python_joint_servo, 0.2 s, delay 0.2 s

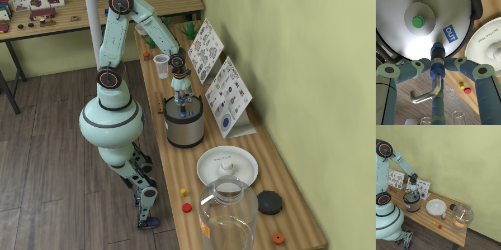R joints 15 8 137 3 30 51, 308 -84 312, 0 0 -100, 38 -93 0, 24, tips 0 -21 146, 17 9 146, -18 10 146. Torso joints 318. Base. Camera 110 -1510 1460, 11 73 -67, 98 -20 -6
arm.servo_j([0.267, 0.148, 2.395, 0.044, 0.522, 0.882])
arm.gripper.move(0.024)
arm.move_thumb(0.000, -0.021, 0.146)
arm.move_index(0.017, 0.009, 0.146)
arm.move_middle(-0.018, 0.010, 0.146)
torso.move(0.318)
base.move(0.000, 0.000, 0.000)

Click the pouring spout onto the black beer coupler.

arm.servo_j([0.266, 0.138, 2.396, 0.043, 0.530, 0.883])
arm.gripper.move(0.034)
arm.move_thumb(0.000, -0.025, 0.147)
arm.move_index(0.022, 0.013, 0.146)
arm.move_middle(-0.022, 0.012, 0.146)
